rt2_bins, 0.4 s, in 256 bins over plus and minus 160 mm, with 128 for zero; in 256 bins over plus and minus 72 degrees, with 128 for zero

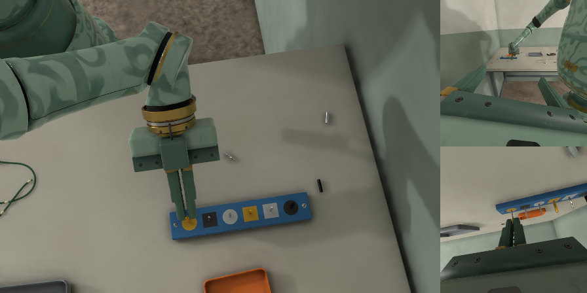R 298 -618 48, -11 -78 -61, 99 -13 0, 4. L 358 108 234, -7 -99 -8, -96 9 -26, 110. Camera 325 -744 658, 7 31 -95, 96 -27 -2

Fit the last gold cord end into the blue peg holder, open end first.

0 128 128 120 128 128 128 255 128 128 128 128 128 128 0
